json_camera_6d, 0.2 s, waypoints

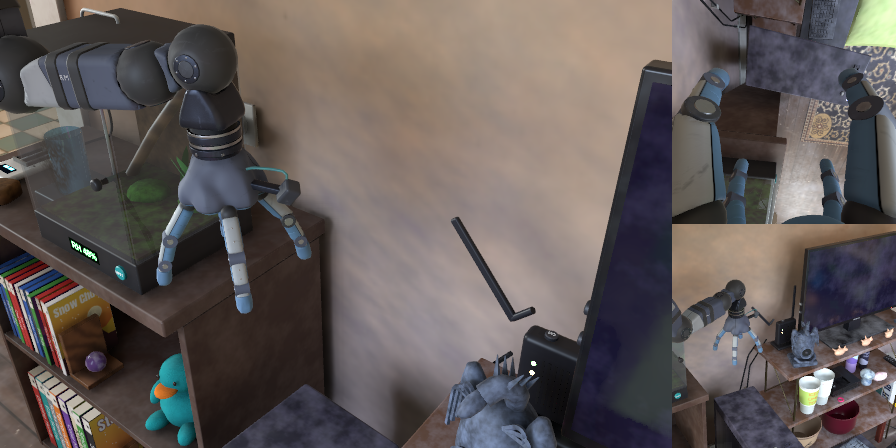R -124 46 821, 6 87 49, -97 17 -19, 150, tips 0 -86 147, 86 0 147, 0 86 147, -86 0 147. Base. Camera 662, -2 -86 -51
{"arm": {"position": [-0.124, 0.046, 0.821], "rotation": [0.247, 0.466, -0.849, -0.967, 0.172, -0.188], "gripper": 0.150, "thumb": [0.000, -0.086, 0.147], "index": [0.086, 0.000, 0.147], "middle": [0.000, 0.086, 0.147], "ring": [-0.086, 0.000, 0.147]}, "base": [0.000, 0.000, 0.000]}

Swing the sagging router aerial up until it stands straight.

{"arm": {"position": [-0.123, 0.047, 0.820], "rotation": [0.247, 0.466, -0.850, -0.967, 0.171, -0.188], "gripper": 0.150, "thumb": [0.000, -0.086, 0.147], "index": [0.086, 0.000, 0.147], "middle": [0.000, 0.086, 0.147], "ring": [-0.086, 0.000, 0.147]}, "base": [0.044, 0.012, -0.045]}
